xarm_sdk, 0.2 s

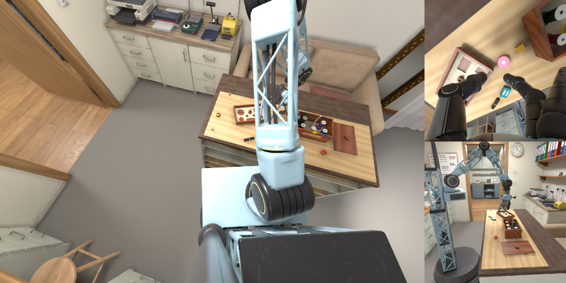R 588 -231 153, 0 -2 -100, -81 -58 1, 34, tips 0 -29 176, 30 125 157, 0 28 178, -30 124 157. Camera 1 200 951, 43 -2 -90, -5 -100 0
arm.set_servo_cartesian([587.6, -231.0, 153.2, 179.4, -1.3, -54.6])
arm.set_gripper_position(188)
arm.move_thumb(0.0, -29.4, 176.1)
arm.move_index(30.3, 124.9, 156.8)
arm.move_middle(0.0, 27.6, 178.4)
arm.move_ring(-30.3, 124.5, 157.0)

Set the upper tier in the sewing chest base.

arm.set_servo_cartesian([614.4, -173.3, 134.5, 180.0, -0.7, -68.1])
arm.set_gripper_position(189)
arm.move_thumb(0.0, -29.1, 176.0)
arm.move_index(30.3, 124.9, 157.0)
arm.move_middle(0.0, 27.3, 178.3)
arm.move_ring(-30.3, 124.3, 157.2)
